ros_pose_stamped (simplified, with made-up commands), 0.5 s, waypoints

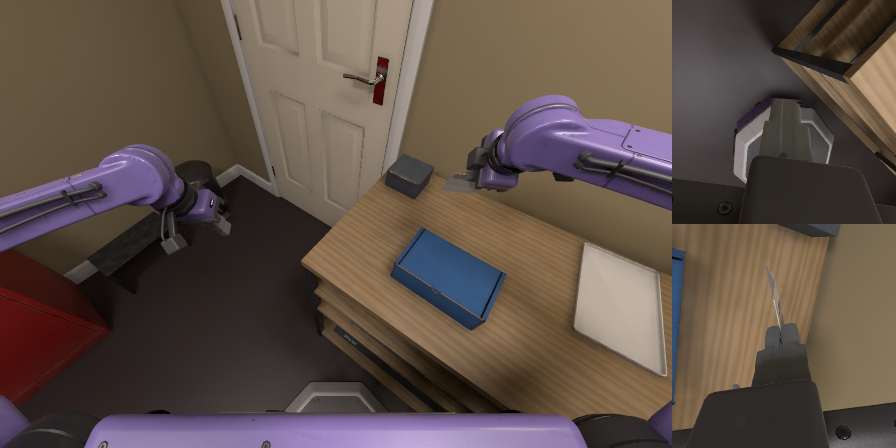R 535 -296 264, 56 -12 -82, 80 -17 57, 0. L 466 251 172, 24 -21 -95, -5 -98 20, 0. Base. Head 0 52. Camera 125 -1 621, 62 0 -79, 0 -100 0
right_pose: {position: {x: 0.5350, y: -0.2962, z: 0.2636}, orientation: {x: 0.741, y: 0.601, z: 0.188, w: 0.235}}
right_gripper: {position: 0.0002}
left_pose: {position: {x: 0.4656, y: 0.2512, z: 0.1719}, orientation: {x: 0.987, y: -0.014, z: 0.122, w: 0.103}}
left_gripper: {position: 0.0000}
base: {forward: 0.0000, left: 0.0000, turn_left: 0.000}
head: {pan: -0.001, tilt: 0.907}

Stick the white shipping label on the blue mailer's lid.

right_pose: {position: {x: 0.5345, y: -0.2970, z: 0.2633}, orientation: {x: 0.741, y: 0.600, z: 0.187, w: 0.235}}
right_gripper: {position: 0.0000}
left_pose: {position: {x: 0.4659, y: 0.2515, z: 0.1715}, orientation: {x: 0.987, y: -0.013, z: 0.122, w: 0.103}}
